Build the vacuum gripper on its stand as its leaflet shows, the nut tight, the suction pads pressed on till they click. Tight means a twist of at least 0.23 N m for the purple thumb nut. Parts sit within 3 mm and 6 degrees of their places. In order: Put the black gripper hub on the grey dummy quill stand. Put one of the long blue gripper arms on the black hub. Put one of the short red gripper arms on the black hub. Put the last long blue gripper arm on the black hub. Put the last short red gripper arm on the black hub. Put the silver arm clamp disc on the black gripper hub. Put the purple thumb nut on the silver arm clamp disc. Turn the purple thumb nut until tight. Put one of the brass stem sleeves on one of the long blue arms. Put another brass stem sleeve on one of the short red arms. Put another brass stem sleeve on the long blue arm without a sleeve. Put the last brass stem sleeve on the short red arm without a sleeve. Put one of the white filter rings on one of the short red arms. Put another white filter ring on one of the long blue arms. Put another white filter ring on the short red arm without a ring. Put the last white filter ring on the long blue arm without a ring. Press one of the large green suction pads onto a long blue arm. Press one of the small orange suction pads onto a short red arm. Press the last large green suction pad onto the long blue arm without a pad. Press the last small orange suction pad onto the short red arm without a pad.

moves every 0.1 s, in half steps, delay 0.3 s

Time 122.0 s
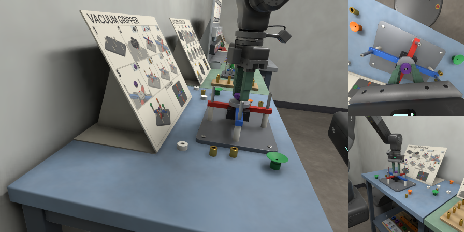C521 R545542400500600500525500403028e600410387

hold
hold
R500500500500492500500
R500500500500454500500
R502498500500412500500
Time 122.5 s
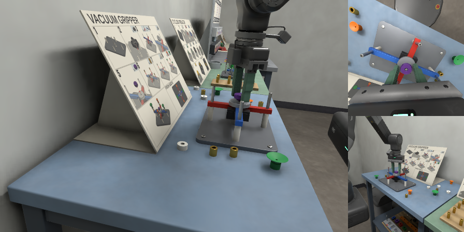C521 R545542401500600500525500403039e600410387

R502498500500390500500
R502498500500386500500
R502500500500386500500
R502500502500386500500
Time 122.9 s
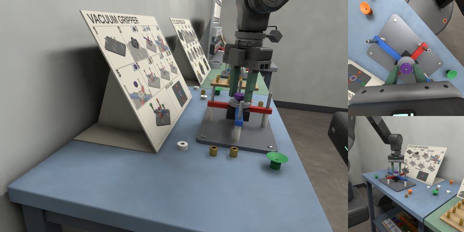C521 R545542401500600500571500430039e600410387

R502498502500388500500
R500498500500388500500
R500498500500386500500
R502500500500386500500
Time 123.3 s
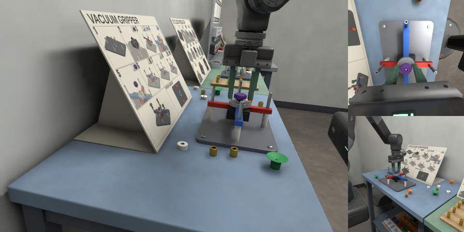C521 R545542401500600500600500496039e600410387

R502500502500386500500
R502498500500386500500
R502498500500386500500
R502498500500388500500
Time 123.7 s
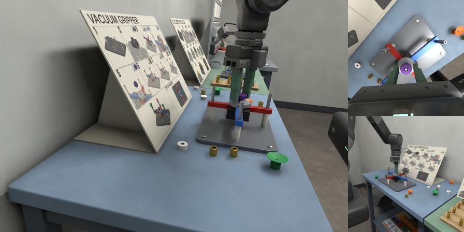C521 R545542401500600500562500578039e600410387

R502500502500388500500
R500500502500386500500
R500500500500386500500
R502498500500386500500
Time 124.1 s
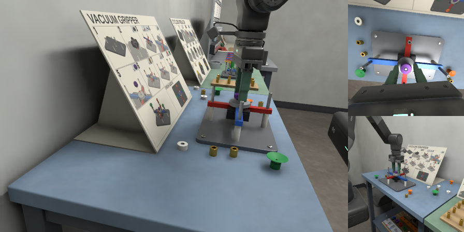C521 R545542401500600500484500599039e600410387

R502498500500386500500
R502498502500386502500
R502498500500388502500
R502498500500388500500
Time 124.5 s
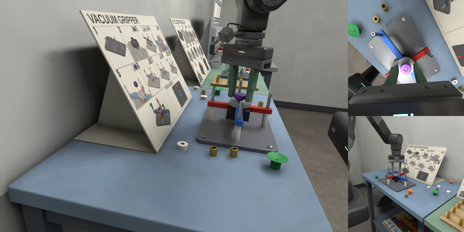C521 R545542401500600500416501554039e600410387

R502500500500386500500
R500500502500386500500
R502498502500386500500
R502498500500386500500
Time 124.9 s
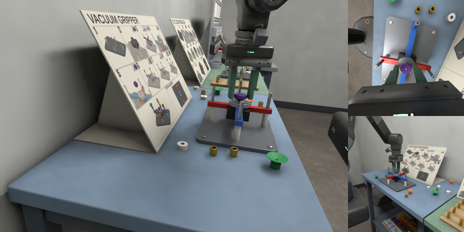C521 R545542400500600500404500473039e600410387

R502500500500386502500
R500500500500394502500
R502498500500434500500
R502498500500476500500
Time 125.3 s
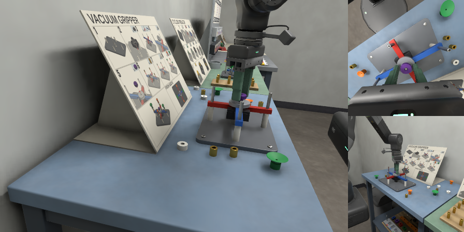C521 R545542401500600500446500416039e600410387

hold
hold
R502500502500500500480
hold
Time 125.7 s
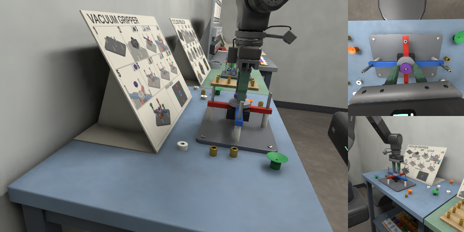C521 R545542400500600500484500401039e600410387

hold
R500498500
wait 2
R500498502500508500500
R500498502500548500500
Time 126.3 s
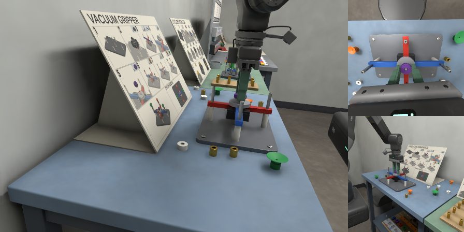C521 R545542400500600500484500401029e600410387

R500498502500590500500
R500498502500610500500
R500498502500614500500
R500498502500614500500
R500498502500614500500
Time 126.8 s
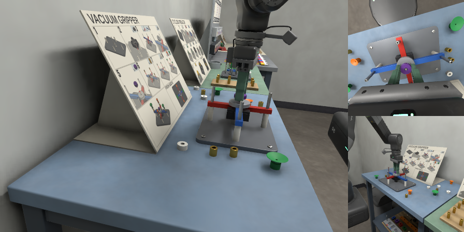C521 R545542400500600500444500417029e600410387

R500498502500616500500
R500498502500616500500
R500498502502614500500
R500498502502614500500
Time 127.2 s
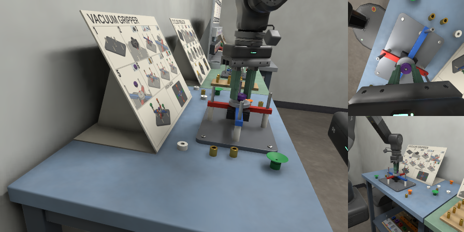C521 R545542400500600500403500475029e600410387

R500498500500614500500
R500498500500616500500
R500498500500616500500
R500498500500614500500
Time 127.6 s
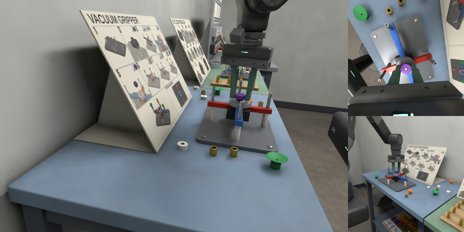C521 R545542401500600500423500564028e600410387

R500498502500614500500
R500498502500614500500
R500498502500614500500
R500498502500614500500
